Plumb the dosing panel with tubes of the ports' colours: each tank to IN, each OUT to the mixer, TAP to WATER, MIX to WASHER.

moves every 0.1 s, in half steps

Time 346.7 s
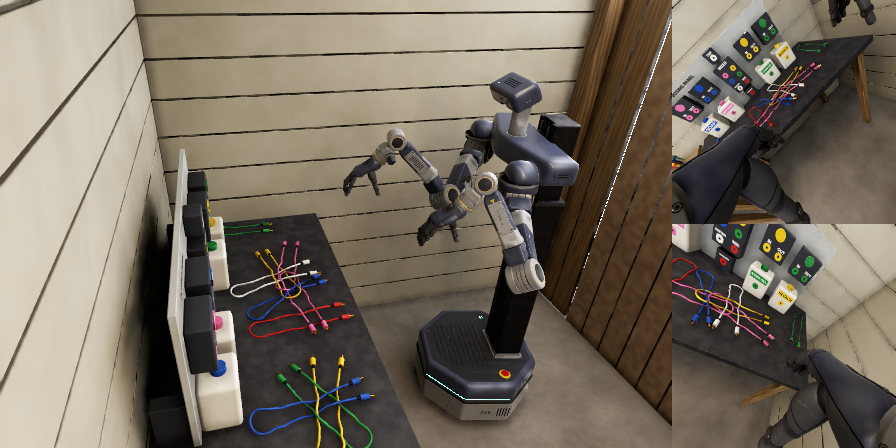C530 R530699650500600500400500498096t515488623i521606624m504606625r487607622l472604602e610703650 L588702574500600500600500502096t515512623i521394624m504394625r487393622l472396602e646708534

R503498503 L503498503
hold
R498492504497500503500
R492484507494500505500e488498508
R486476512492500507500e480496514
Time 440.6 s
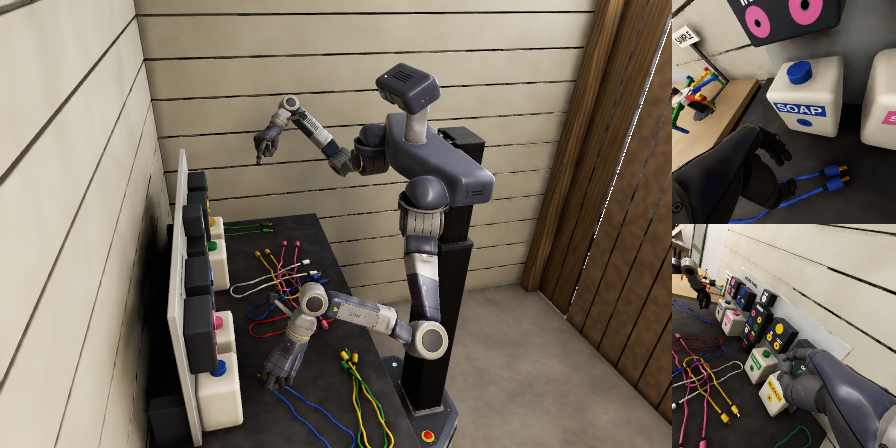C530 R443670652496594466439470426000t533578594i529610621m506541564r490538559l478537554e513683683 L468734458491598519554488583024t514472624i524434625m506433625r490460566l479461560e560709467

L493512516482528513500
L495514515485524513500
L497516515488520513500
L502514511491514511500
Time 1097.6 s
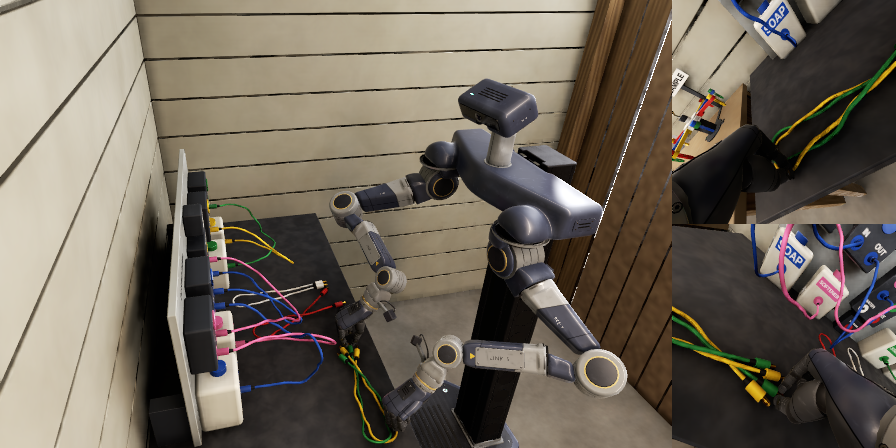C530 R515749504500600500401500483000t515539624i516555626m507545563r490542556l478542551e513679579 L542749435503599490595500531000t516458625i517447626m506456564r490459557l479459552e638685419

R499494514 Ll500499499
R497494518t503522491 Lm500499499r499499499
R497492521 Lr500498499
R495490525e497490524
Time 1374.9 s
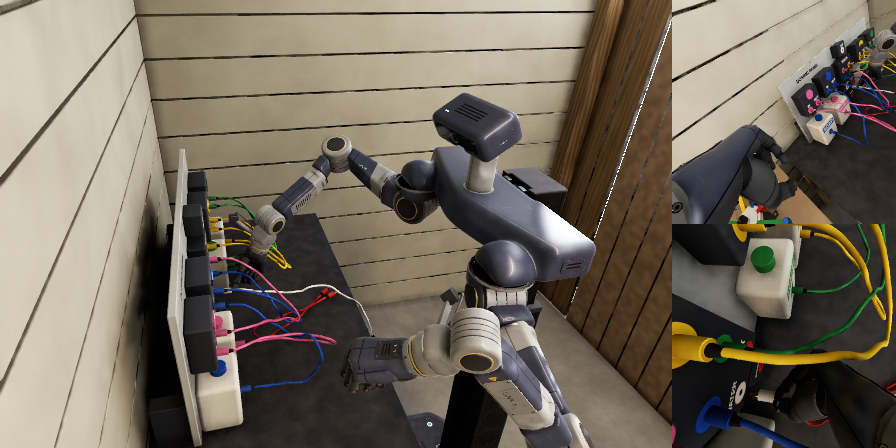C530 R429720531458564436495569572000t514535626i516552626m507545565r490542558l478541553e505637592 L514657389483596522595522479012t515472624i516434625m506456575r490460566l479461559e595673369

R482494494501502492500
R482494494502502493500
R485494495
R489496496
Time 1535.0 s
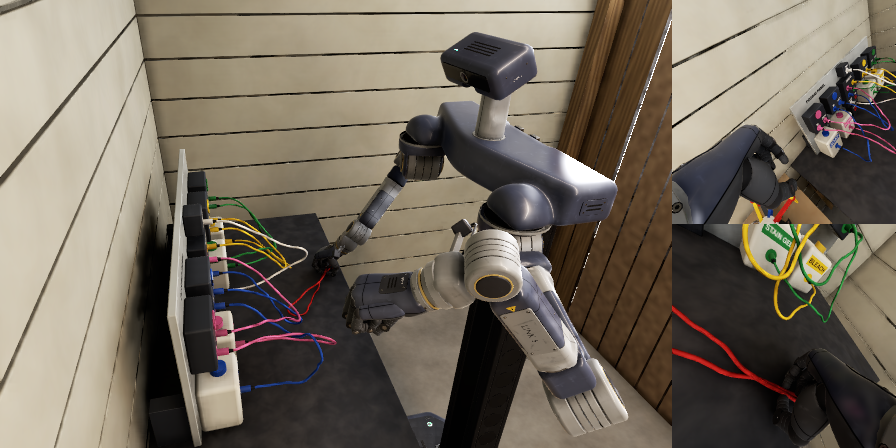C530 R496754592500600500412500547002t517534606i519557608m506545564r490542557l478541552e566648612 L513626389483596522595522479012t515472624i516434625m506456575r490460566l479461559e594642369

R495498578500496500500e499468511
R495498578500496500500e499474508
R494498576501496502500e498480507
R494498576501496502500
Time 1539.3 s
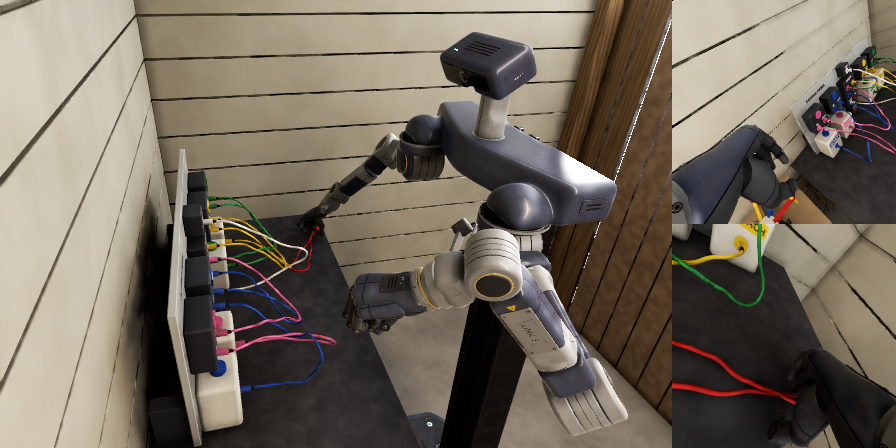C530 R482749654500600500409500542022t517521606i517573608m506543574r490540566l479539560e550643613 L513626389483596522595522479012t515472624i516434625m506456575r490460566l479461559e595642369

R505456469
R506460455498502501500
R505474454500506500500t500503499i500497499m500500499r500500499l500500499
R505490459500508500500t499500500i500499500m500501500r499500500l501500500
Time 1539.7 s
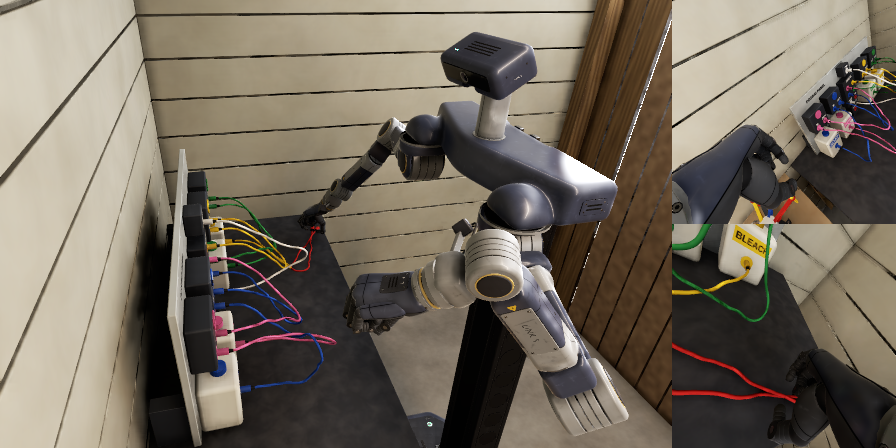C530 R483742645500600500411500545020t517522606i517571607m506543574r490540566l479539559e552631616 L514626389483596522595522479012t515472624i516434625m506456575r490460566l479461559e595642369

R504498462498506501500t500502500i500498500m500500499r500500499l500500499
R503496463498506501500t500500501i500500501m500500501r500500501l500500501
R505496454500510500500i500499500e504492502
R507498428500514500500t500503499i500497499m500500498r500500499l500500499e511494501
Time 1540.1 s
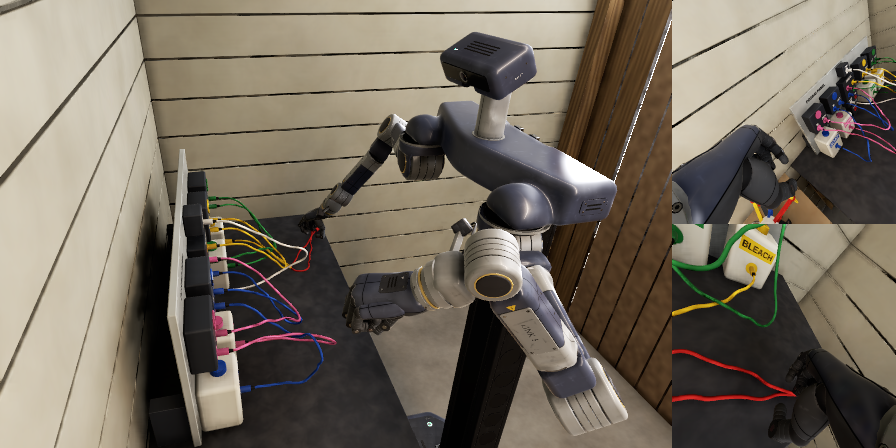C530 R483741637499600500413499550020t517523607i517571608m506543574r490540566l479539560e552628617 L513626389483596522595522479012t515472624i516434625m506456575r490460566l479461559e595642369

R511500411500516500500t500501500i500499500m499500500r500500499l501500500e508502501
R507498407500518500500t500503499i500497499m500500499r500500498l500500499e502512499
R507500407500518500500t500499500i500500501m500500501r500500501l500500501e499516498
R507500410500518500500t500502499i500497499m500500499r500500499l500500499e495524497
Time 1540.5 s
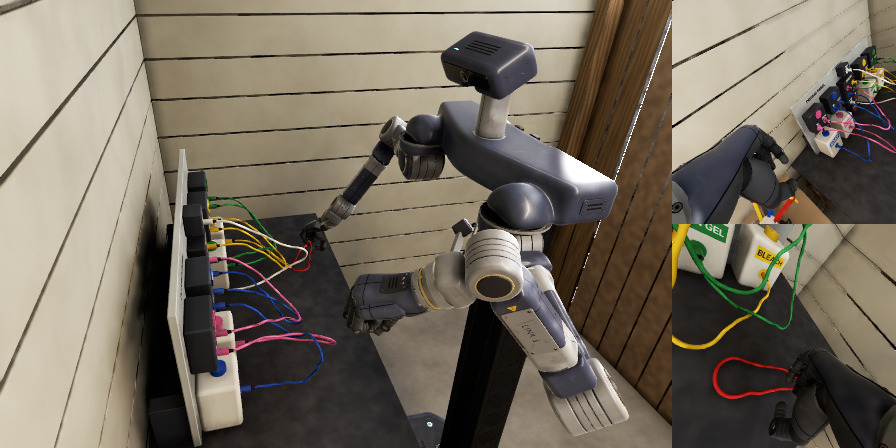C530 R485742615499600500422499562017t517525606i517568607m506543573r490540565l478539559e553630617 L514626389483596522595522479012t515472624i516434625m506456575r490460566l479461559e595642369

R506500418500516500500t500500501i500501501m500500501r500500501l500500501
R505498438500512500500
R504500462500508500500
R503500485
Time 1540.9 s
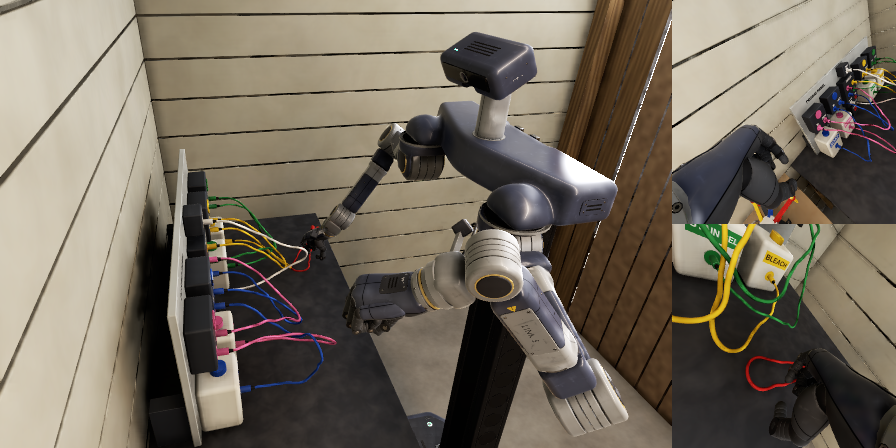C530 R486741603499600501427499568016t517525607i517569608m506543574r490540566l478539560e553636616 L513626389483596522595522479012t515472624i516434625m506456575r490460566l479461559e595642369

hold
hold
R496504498499504498500t500502499i500498499
R489512493499512498500t500504499i500496499m500500497r500500498l501501498
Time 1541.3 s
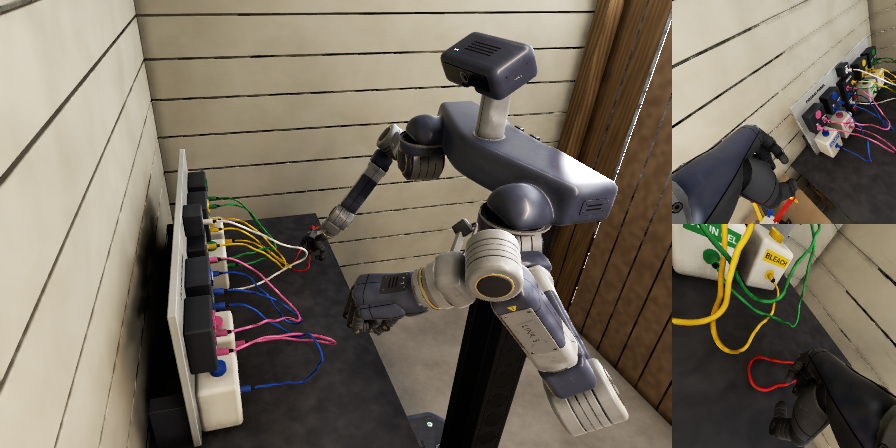C530 R485742603500600500429500570015t517526606i517568608m506543574r490540566l478539560e552636616 L514626389483596522595522479012t515472624i516434625m506456575r490460566l479461559e595642369

R481522484500520500500t500501499i500499499m500501500r500501500l501500500e468532488
R476528481500524500500t501503499i501498499m500500499r500500499l500500499
R476530481500524500500t500499500i500499500m500500502r500500501l500500501
R480528483500520500500t500501500i500497500m500500499r500500499l500500499
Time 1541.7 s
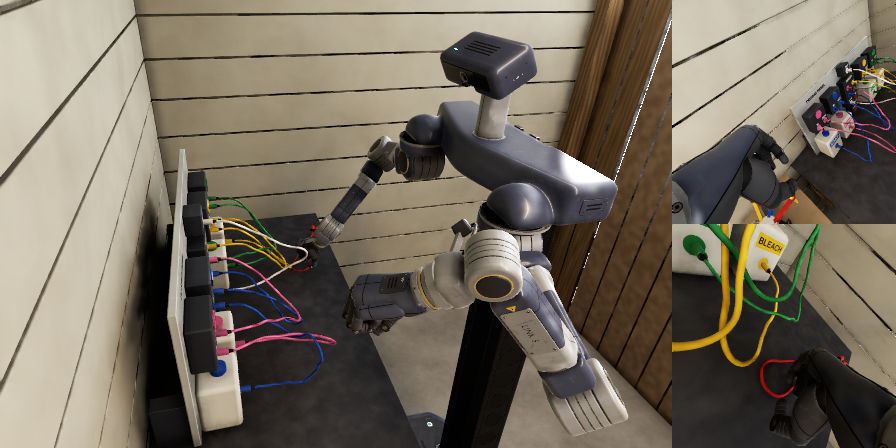C530 R480749598500600500442500582012t517528606i518566607m506543574r490540565l479539559e545645612 L513626389483596522595522479012t515472624i516434625m506456575r490460566l479461559e595642369

R489524491500514500500t500502500i500497500m500500497r500500497l501500497
R497520497t500501500i500499500m500500501r500500501l500500501e498528489
R502518499i500501501m500500502e509530489
R503516500t500499501r500500502l500500502e511526491
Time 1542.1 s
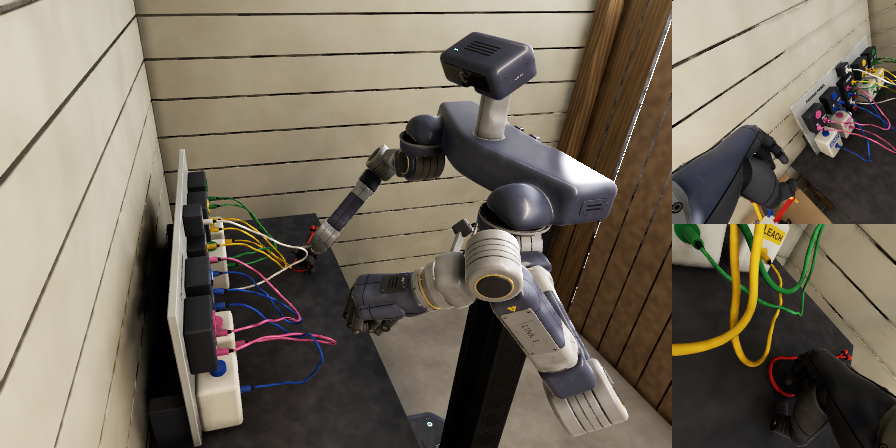C530 R479753597500600500446501584010t517529606i518565607m506543573r490540565l479539559e544652609 L514626389483596522595522479012t515472624i516434625m506456575r490460566l479461559e595642369

R501512502500500500500e505516493
R501510502
hold
hold
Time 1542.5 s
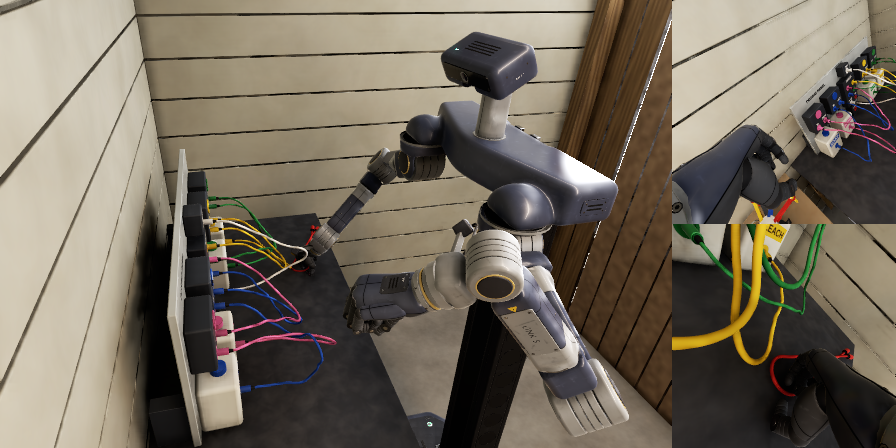C530 R479754598500600500446500584011t517529606i518565607m506544574r490540566l479539560e545654608 L514626389483596522595522479012t515472624i516434625m506456575r490460566l479461559e595642369

Rt501504500i500497501
Rt500505500i500496501
hold
Rt500503500i500495501
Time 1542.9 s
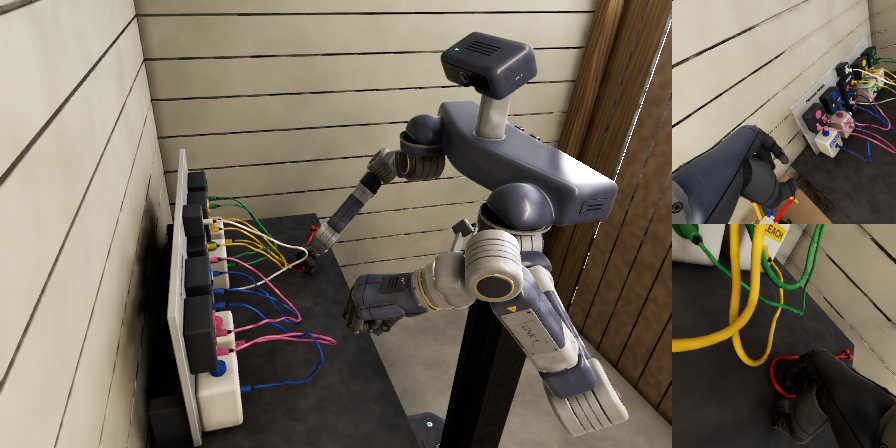C530 R478754598500600500446500584005t517533606i518562607m506544574r490540566l479539560e545654608 L514626389483596522595522479012t515472624i516434625m506456575r490460566l479461559e595642369

hold
Ri500495500
Rt500502500i500495500
Rt500502500i501495500
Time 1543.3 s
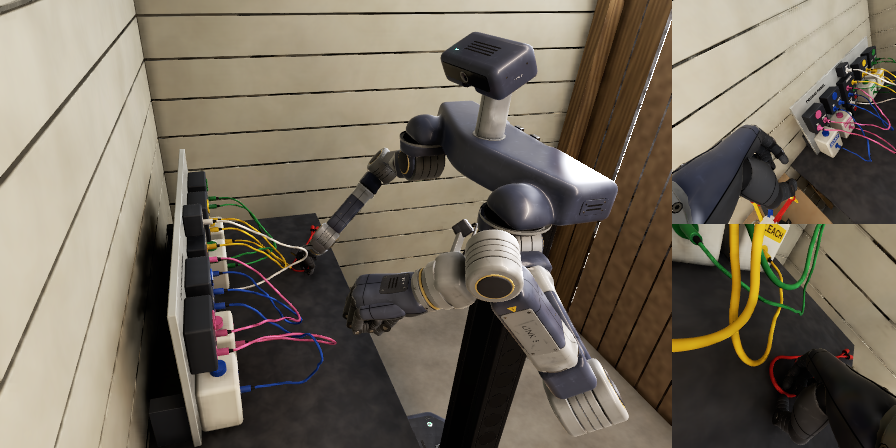C530 R478754598500600500446500584000t517535606i519556607m506544574r490540566l479539560e545654608 L514626389483596522595522479012t515472624i516434625m506456575r490460566l479461559e595642369

Rt500503500i500496501
Rt500503500i500496501
Rt500503500i500496500
Rt500503500i501495500
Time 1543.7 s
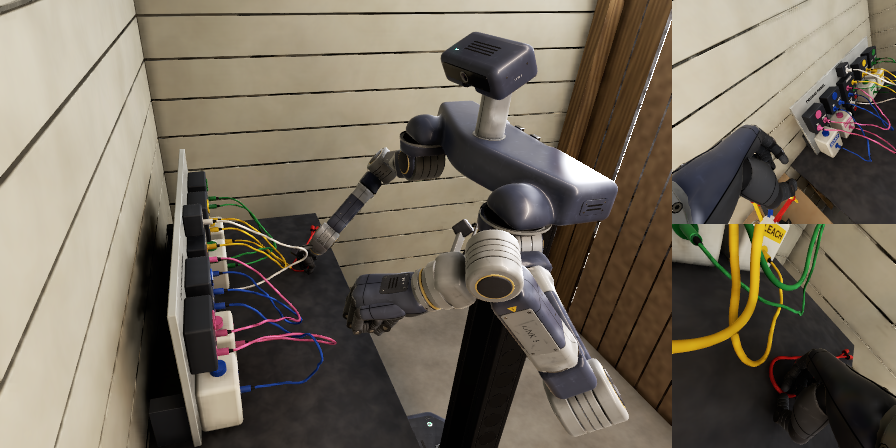C530 R478754598500600500446500584000t517537607i519554608m506543574r490540566l479539560e545654608 L514626389483596522595522479012t515472624i516434625m506456575r490460566l479461559e595642369

Rt500505499i501495499
Rt500501499i500499500
Rt500504498i500497498m500500499r500500499l500500499
Rt501505497i501495497m500500497r500500497l500500497
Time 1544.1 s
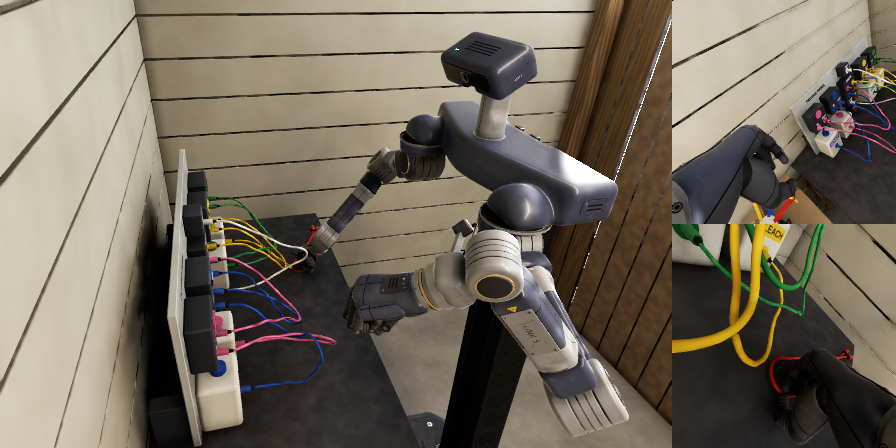C530 R478754598500600500446500584000t517537607i519553608m506544574r490540565l479539559e545654608 L514626389483596522595522479012t515472624i516434625m506456575r490460566l479461559e595642369

Rl501500497
Rm500500497r500500497
Rm500500497r500500497l501501498
Rm500500497l500500498
Rm500500497r500500497l500500498
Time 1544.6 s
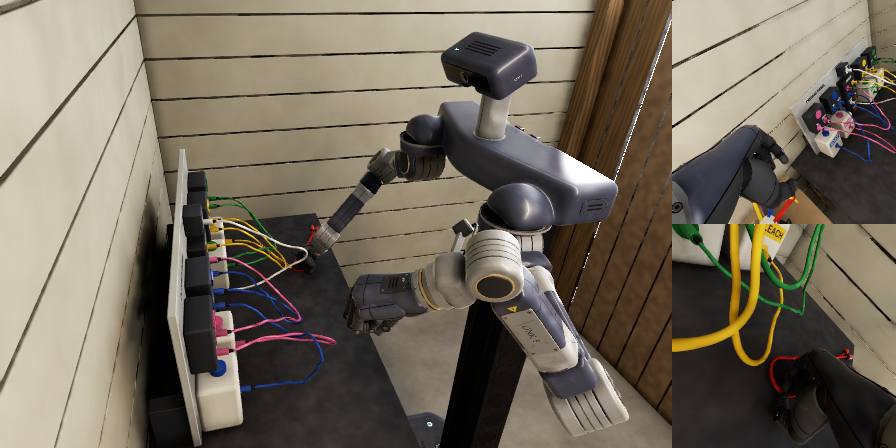C530 R479754598500600500446500584000t518537607i520553608m506544569r490540561l479540556e545654608 L514626389483596522595522479012t515472624i516434625m506456575r490460566l479461559e595642369

Rm500500497l500500498
hold
Rm500501497r500501498l500501499
R503502497
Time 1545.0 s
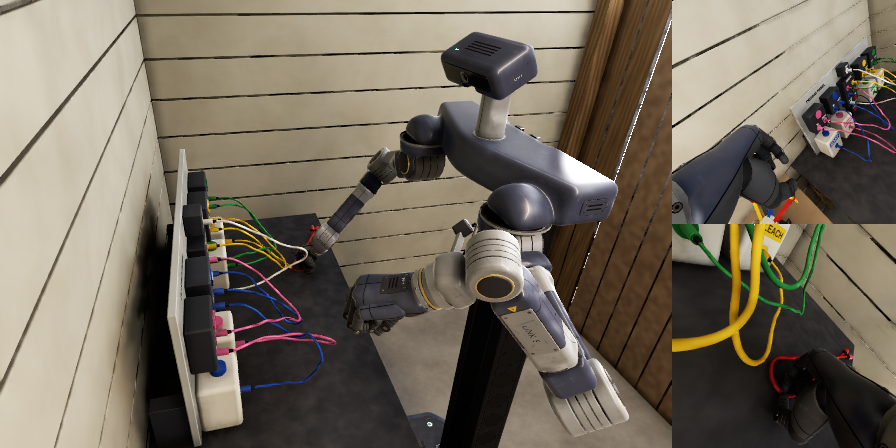C530 R479754598500600500446500584000t518537607i520553608m506544566r490540559l479540553e545654608 L514626389483596522595522479012t515472624i516434625m506456575r490460566l479461559e595642369

R503498497
R502492499r499501499l500501499
R503486500t500505497
R503482500r500501499
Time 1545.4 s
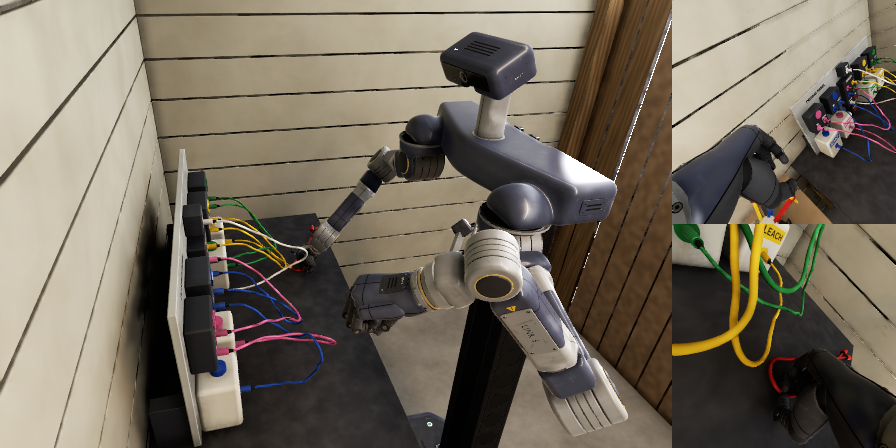C530 R479752598501600500446501584000t518537607i520553608m506545564r490542557l478541552e545653609 L513626389483596522595522479012t515472624i516434625m506456575r490460566l479461559e595642369

R501480502
R503478503r500501500
R504478505
R504474507
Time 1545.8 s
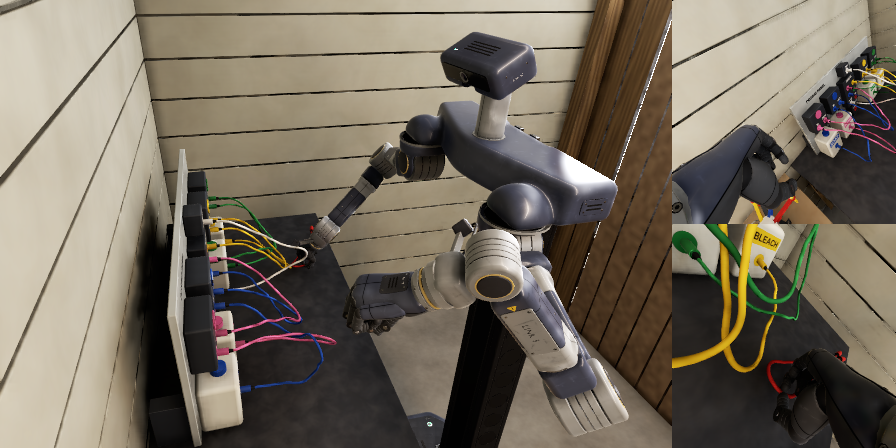C530 R479748598500600500446501584000t518537607i520553608m506545564r490542557l478541552e546650610 L514626389483596522595522479012t515472624i516434625m506456575r490460566l479461559e595642369

R505472509e503476510
R507478508
R505486506
R503492503
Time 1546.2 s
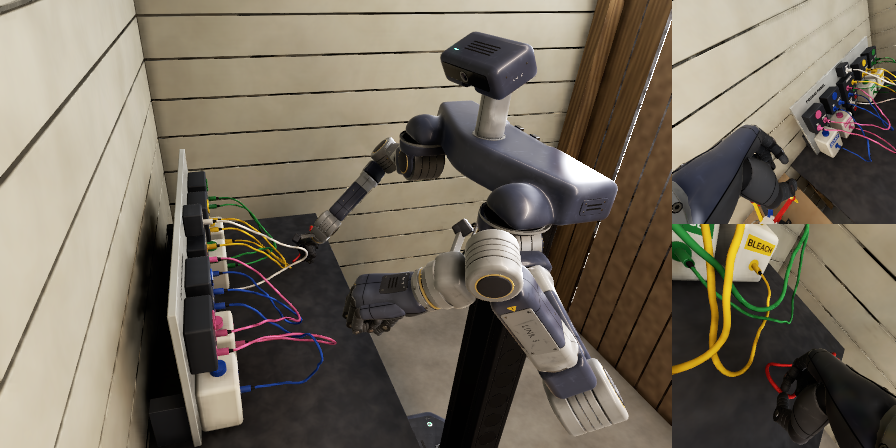C530 R480744600500600500446501584000t518537607i520553608m506545564r490542557l478541552e547646612 L514626389483596522595522479012t515472624i516434625m506456575r490460566l479461559e595642369

R501496502
hold
hold
R504494502
R505488503
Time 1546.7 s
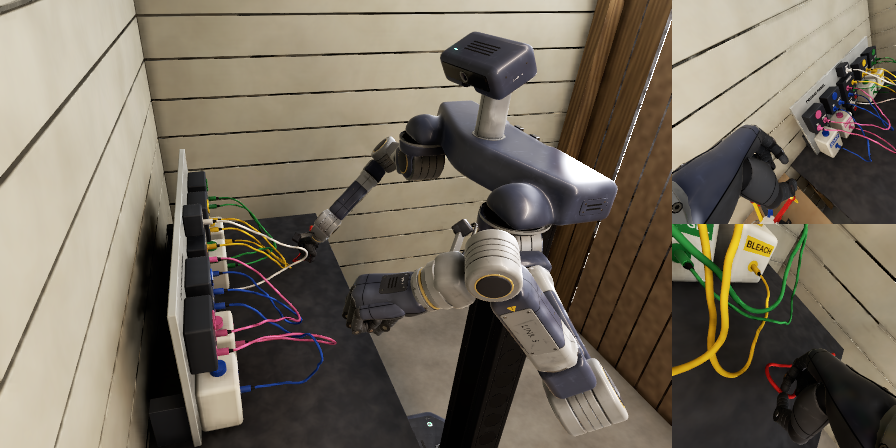C530 R480743600500600500446501584000t518537607i520553608m506545564r490542557l478541552e548645612 L513626389483596522595522479012t515472624i516434625m506456575r490460566l479461559e595642369

R505478506500502500500
R507468508
R509460508500502500500
R511456509500504500500e509466511
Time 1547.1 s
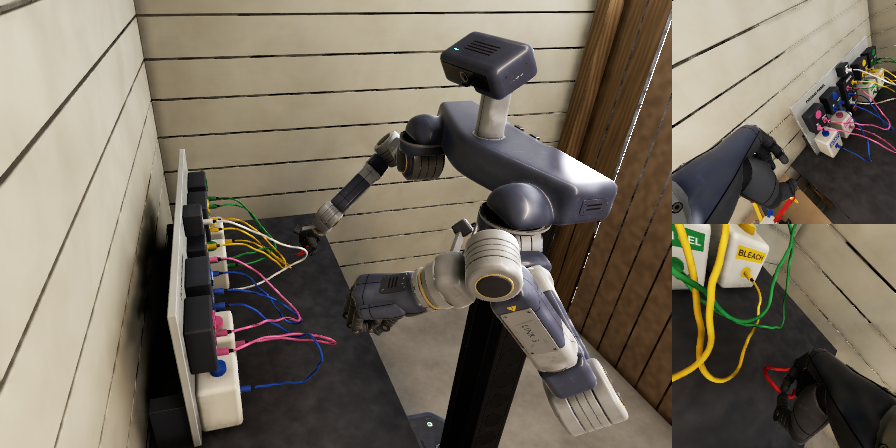C530 R481735601500600500447501585000t518537607i520553608m506545564r490542557l478541552e550641614 L514626389483596522595522479012t515472624i516434625m506456575r490460566l479461559e595642369

R509450511500504500500e510460512
R509444511500504500500e515460511
R511440509500506500500e516460510
R511438509500506500500e515458508
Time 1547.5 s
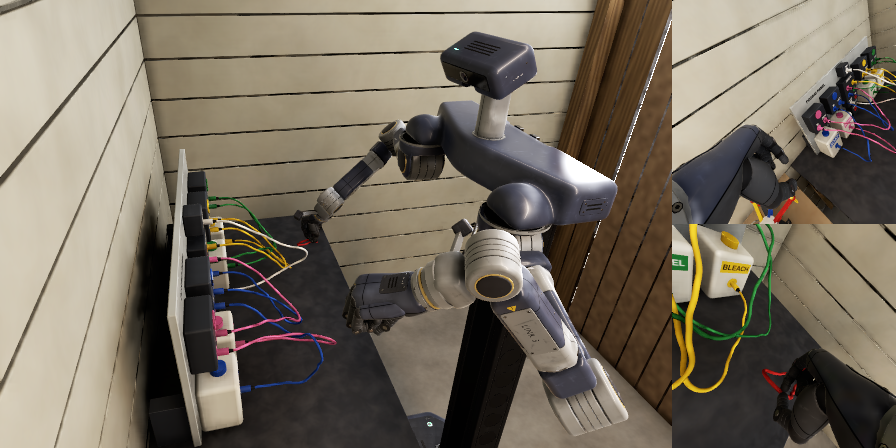C530 R483723604500600500450500587000t518537607i520553608m506545564r490542557l478541552e553633616 L513626389483596522595522479012t515472624i516434625m506456575r490460566l479461559e595642369

R511436507500506500500e514456507
R511434504500506500500e512454505
R511436504500508500500
R510436502500508500500
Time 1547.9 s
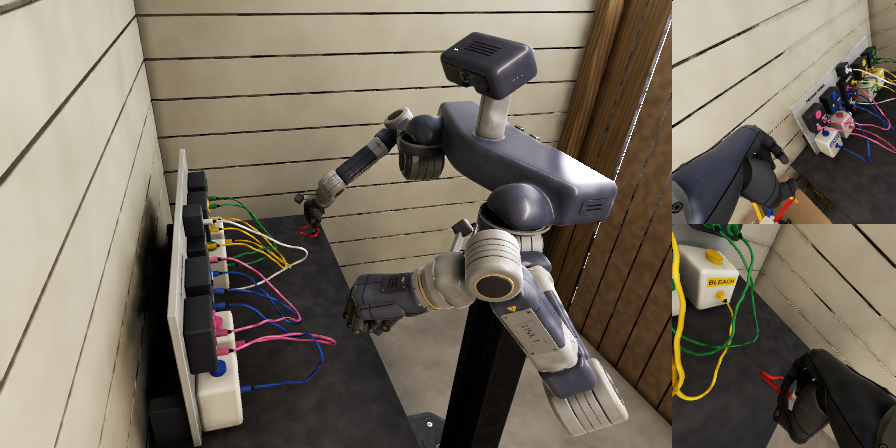C530 R485711605500600500454500589000t518537607i520553608m506545564r490542557l478541552e557623618 L514626389483596522595522479012t515472624i516434625m506456575r490460566l479461559e595642369

R510436499500508500500
R509436498499508498500e507458499
R506436492499510498500e499456498
R505436488500510500500e497462497
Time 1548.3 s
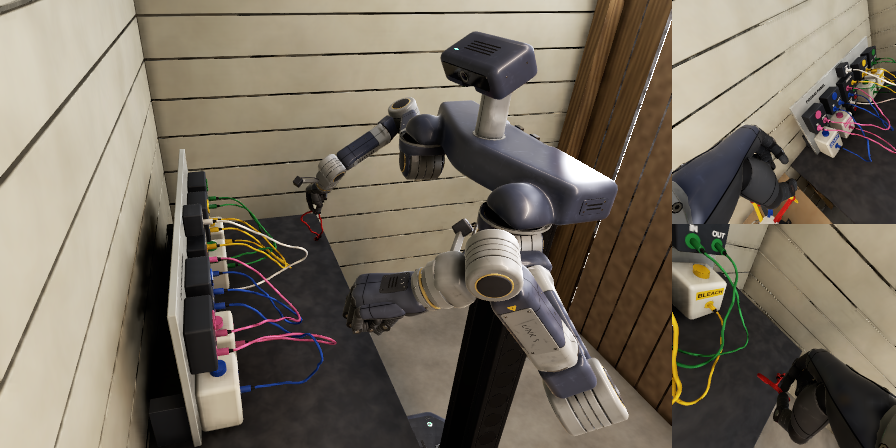C530 R486695603500600499461501592000t518537607i520553608m506545564r490542557l478541552e559614617 L514625389483596522595522479012t515472624i516434625m506456575r490460566l479461559e595642369

R505436485500510500500e496468495
R505436485500512500500e492468494
R504438480500512500500e486468493
R505442475500514500500
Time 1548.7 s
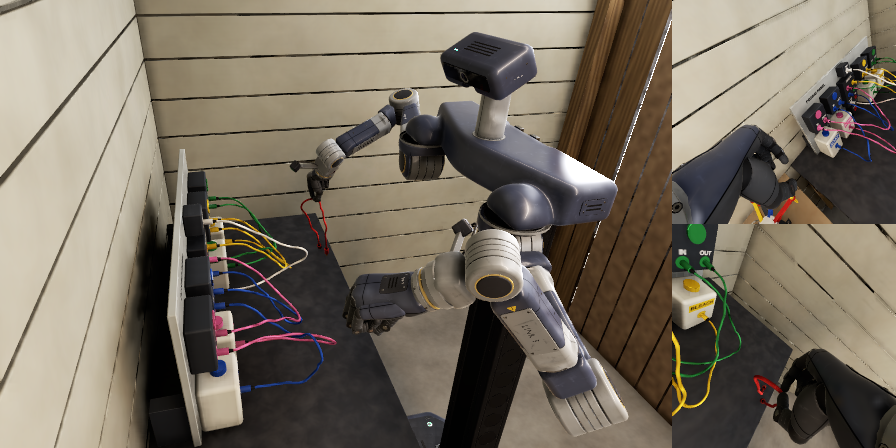C530 R487682600500600500469500595000t518537607i520553608m506545564r490542557l478541552e558607616 L514626389483596522595522479012t515472624i516434625m506456575r490460566l479461559e595642369

R504444470500518500500
R504444468500520500500
R503448466500522500500
R501454465499524498500
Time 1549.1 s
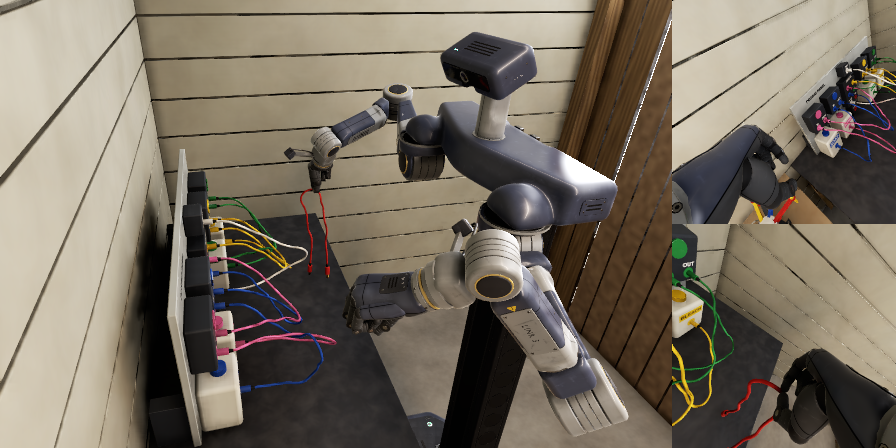C530 R487670593500600500483500599000t518537607i520553608m506545564r490542557l478541552e551603615 L514626389483596522595522479012t515472624i516434625m506456575r490460566l479461559e595642369

R498464467499526498500e447500490
R497474471500528500500e445516492
R497484479500522500500e458516494
R498490486500514500500
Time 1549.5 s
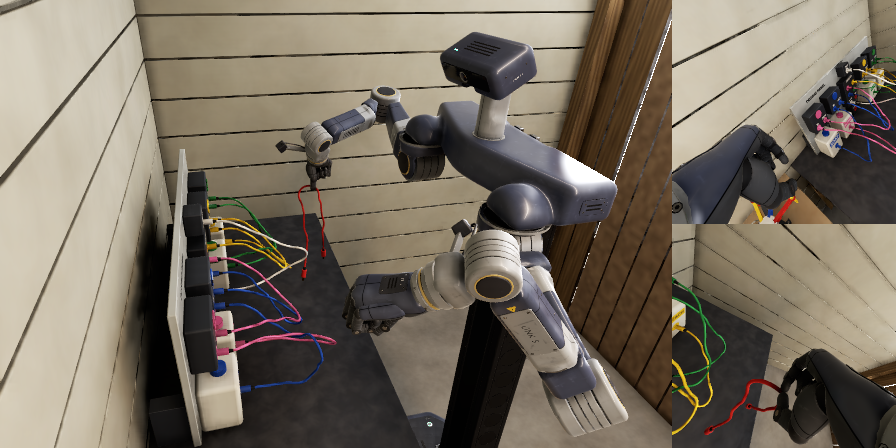C530 R486664586500600500503500600000t518537607i520553608m506545564r490542557l478541552e541604613 L513626389483596522595522479012t515472624i516434625m506456575r490460566l479461559e595642369

hold
R503498500500502500500
hold
hold
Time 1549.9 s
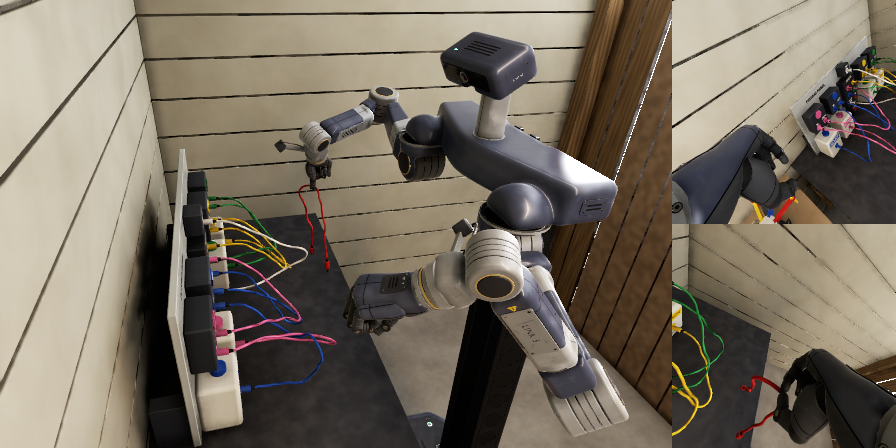C530 R486664586500600500505500600000t518537607i520553608m506545564r490542557l478541552e539604613 L514626389483596522595522479012t515472624i516434625m506456575r490460566l479461559e595642369

hold
hold
hold
hold
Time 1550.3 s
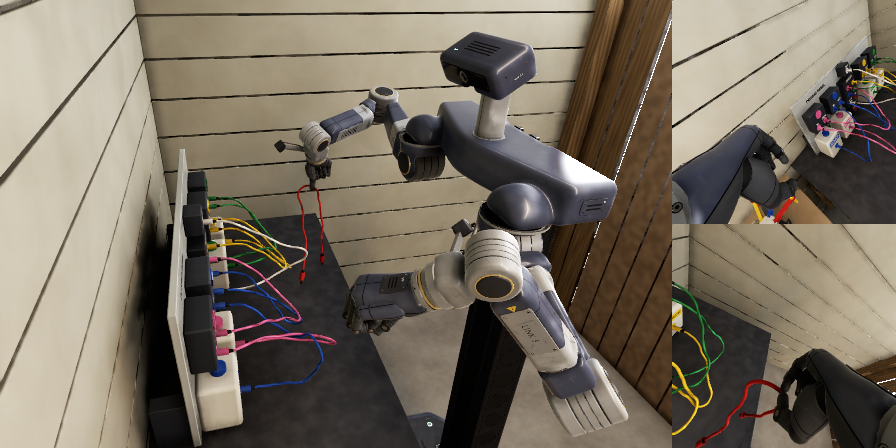C530 R486664586500600500505500600000t518537607i520553608m506545564r490542557l478541552e539604613 L513626389483596522595522479012t515472624i516434625m506456575r490460566l479461559e595642369

hold
hold
hold
hold
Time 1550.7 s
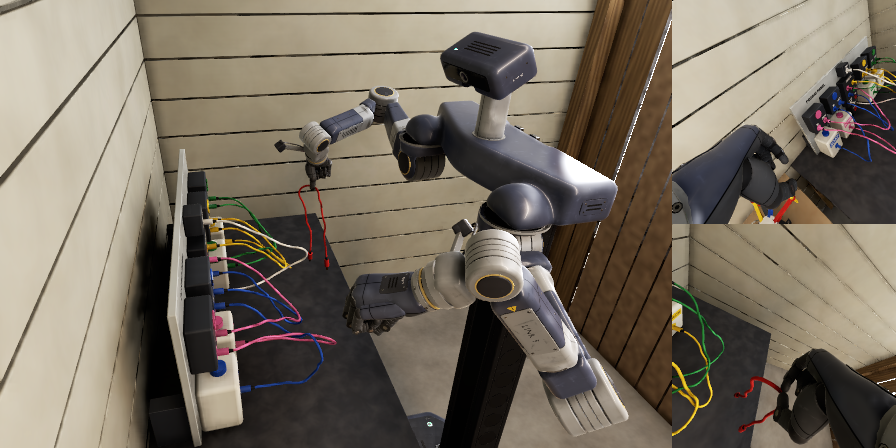C530 R486664586500600500505500600000t518537607i520553608m506545564r490542557l478541552e539604613 L514626389483596522595522479012t515472624i516434625m506456575r490460566l479461559e595642369

hold
hold
hold
hold
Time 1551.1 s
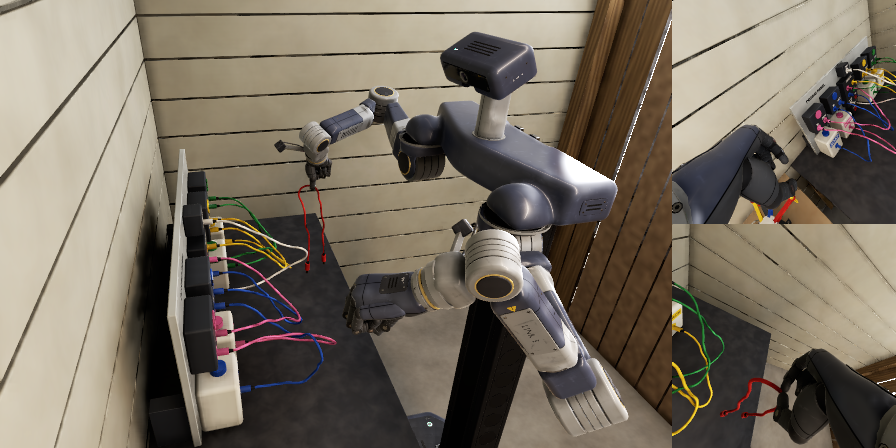C530 R486664586500600500505500600000t518537607i520553608m506545564r490542557l478541552e539604613 L514626389483596522595522479012t515472624i516434625m506456575r490460566l479461559e595642369

hold
hold
hold
hold
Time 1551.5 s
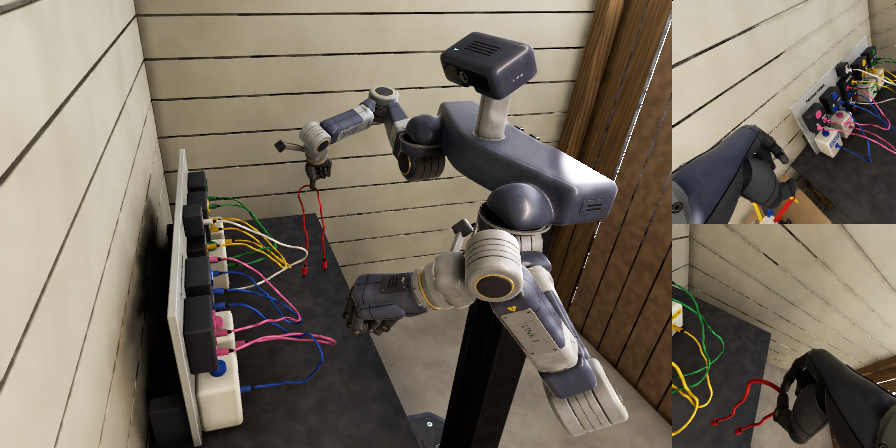C530 R486664586500600500505500600000t518537607i520553608m506545564r490542557l478541552e539604613 L514626389483596522595522479012t515472624i516434625m506456575r490460566l479461559e595642369

hold
hold
hold
hold
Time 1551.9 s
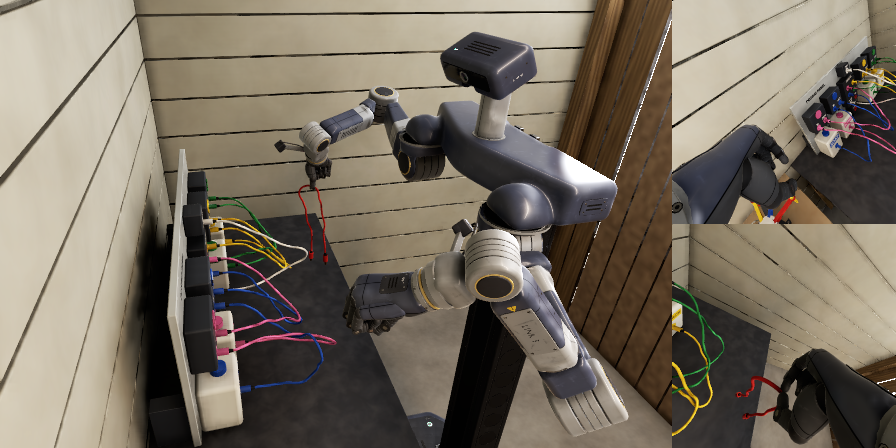C530 R486664586500600500505500600000t518537607i520553608m506545564r490542557l478541552e539604613 L514626389483596522595522479012t515472624i516434625m506456575r490460566l479461559e595642369

hold
hold
hold
hold
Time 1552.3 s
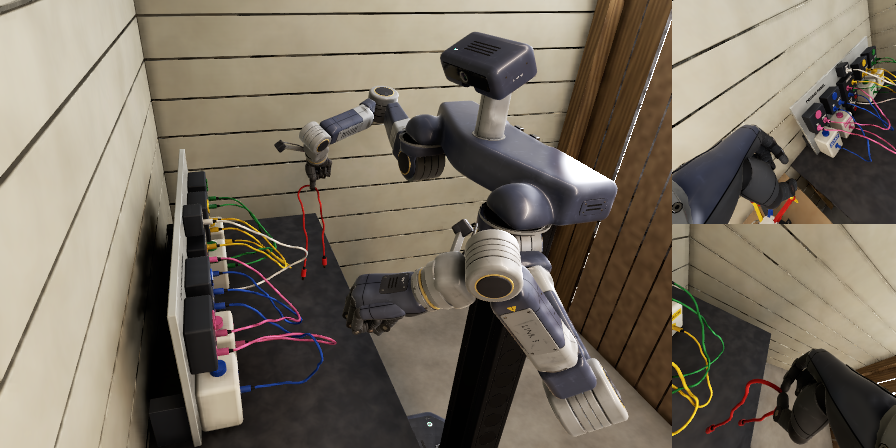C530 R486664586500600500505500600000t518537607i520553608m506545564r490542557l478541552e539604613 L514626389483596522595522479012t515472624i516434625m506456575r490460566l479461559e595642369

hold
hold
hold
hold
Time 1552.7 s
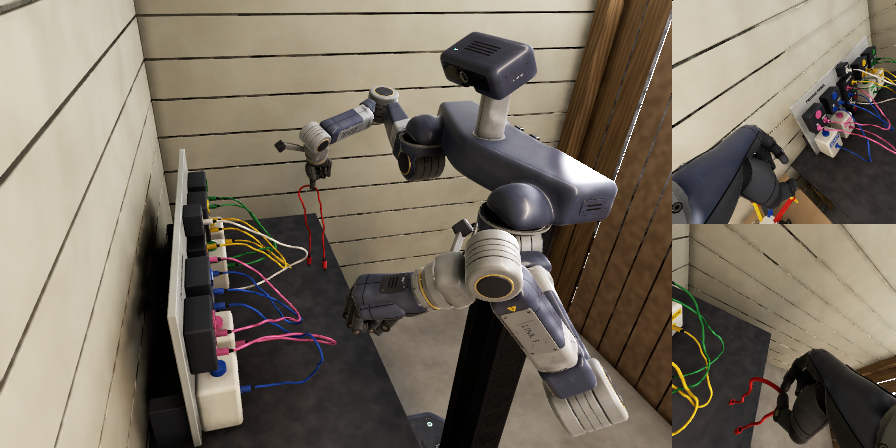C530 R486664586500600500505500600000t518537607i520553608m506545564r490542557l478541552e539604613 L514626389483596522595522479012t515472624i516434625m506456575r490460566l479461559e595642369

hold
hold
hold
hold
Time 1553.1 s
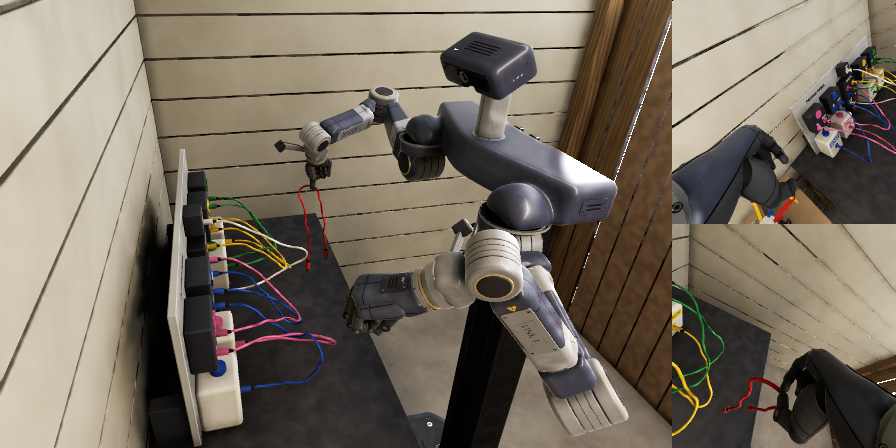C530 R486664586500600500505500600000t518537607i520553608m506545564r490542557l478541552e539604613 L514626389483596522595522479012t515472624i516434625m506456575r490460566l479461559e595642369

hold
hold
hold
hold
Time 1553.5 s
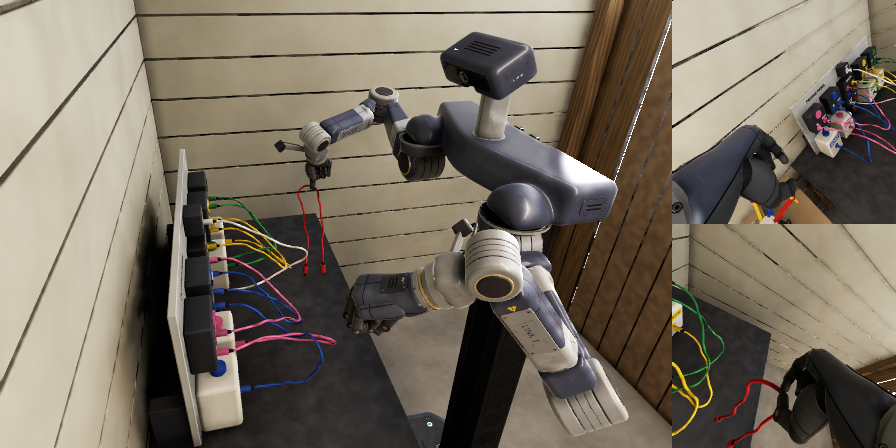C530 R486664586500600500505500600000t518537607i520553608m506545564r490542557l478541552e539604613 L514626389483596522595522479012t515472624i516434625m506456575r490460566l479461559e595642369

hold
hold
hold
hold
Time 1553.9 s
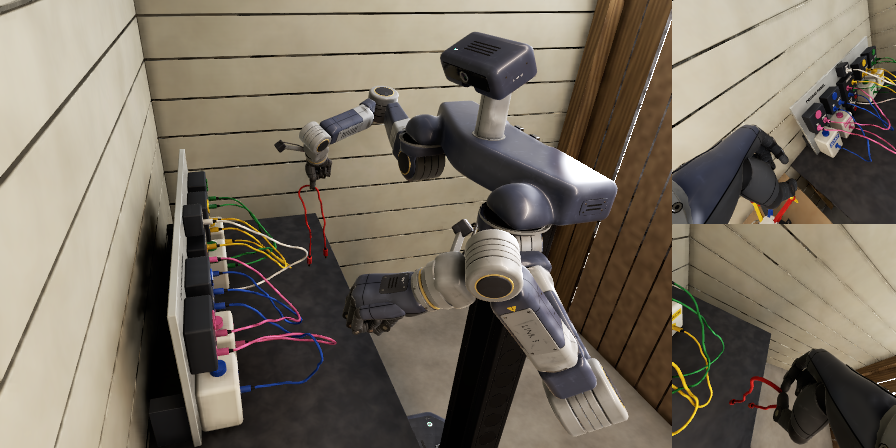C530 R486664586500600500505500600000t518537607i520553608m506545564r490542557l478541552e539604613 L514626389483596522595522479012t515472624i516434625m506456575r490460566l479461559e595642369

hold
hold
hold
hold
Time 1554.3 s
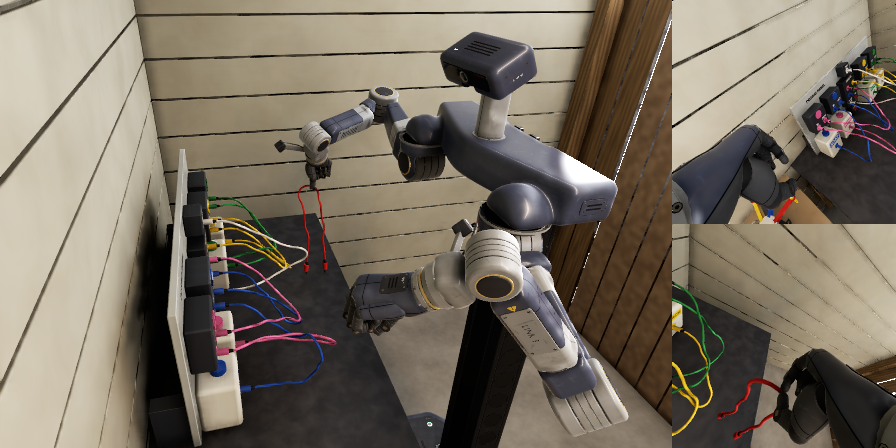C530 R486664586500600500505500600000t518537607i520553608m506545564r490542557l478541552e539604613 L514626389483596522595522479012t515472624i516434625m506456575r490460566l479461559e595642369

hold
hold
hold
hold
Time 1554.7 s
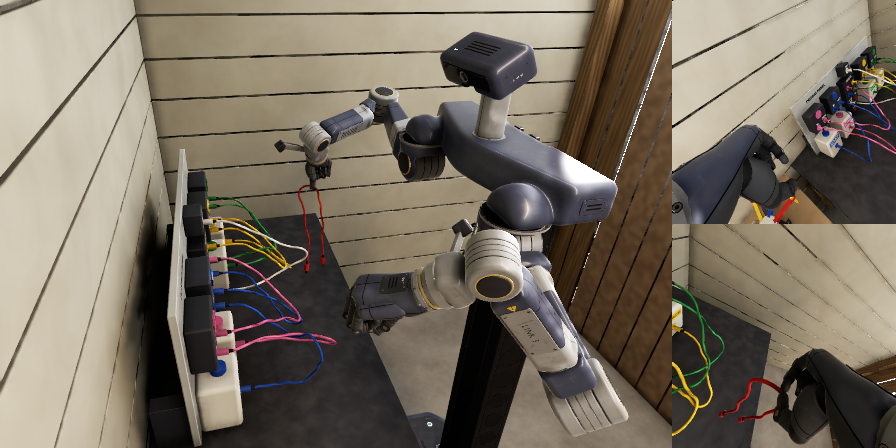C530 R486664586500600500505500600000t518537607i520553608m506545564r490542557l478541552e539604613 L514626389483596522595522479012t515472624i516434625m506456575r490460566l479461559e595642369

hold
hold
hold
hold
